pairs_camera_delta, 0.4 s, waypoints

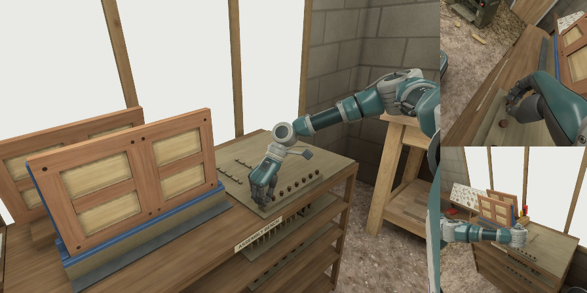R 147 175 826, 8 90 43, -80 31 -51, 5, tips 15 38 124, 24 57 125, 7 58 125, -10 40 63, -21 39 57. Base. Camera 567, -8 -90 -43

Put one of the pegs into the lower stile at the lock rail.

position x=+0 y=-5 z=-3 grip=-5 thumb thumb_x=+2 thumb_y=+14 thumb_z=-5 index index_x=-2 index_y=-7 index_z=-3 middle middle_x=+0 middle_y=-7 middle_z=-3 ring ring_x=+0 ring_y=+0 ring_z=-4 little little_x=+0 little_y=+0 little_z=-3 | base forward=+0 left=+0 turn_left=+0.0
